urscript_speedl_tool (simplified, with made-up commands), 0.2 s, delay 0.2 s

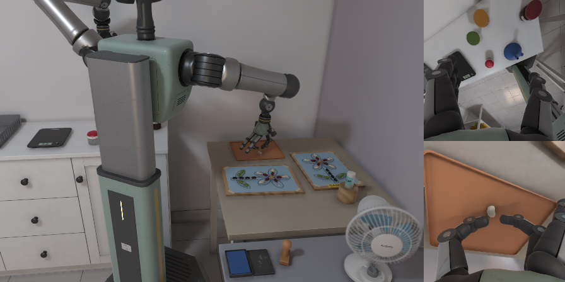R 253 808 1561, -9 99 -6, -84 -11 -54, 17, tips 0 -18 129, 23 103 129, 0 17 131, -23 103 129. L -509 412 1701, 0 100 0, 91 0 -42, 126, tips 0 76 145, 23 -74 147, 0 -74 147, -23 -74 147. Base. Camera 839, 1 44 90, 100 -1 0

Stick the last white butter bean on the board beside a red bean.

right: speedl(in_tool([0.001, -0.010, 0.052, 0.00, 0.01, -0.04]), a=5)
right: rq_move(220)
right: set_thumb([0.000, 0.000, 0.000])
right: set_index([0.000, 0.000, 0.000])
right: set_middle([0.000, 0.000, 0.000])
right: set_ring([0.000, 0.000, 0.000])
left: speedl(in_tool([0.000, 0.000, 0.000, 0.00, 0.00, 0.00]), a=5)
left: rq_move(0)
left: set_thumb([0.000, 0.000, 0.000])
left: set_index([0.000, 0.000, 0.000])
left: set_middle([0.000, 0.000, 0.000])
left: set_ring([0.000, 0.000, 0.000])
set_base([0.000, 0.000, 0.00])
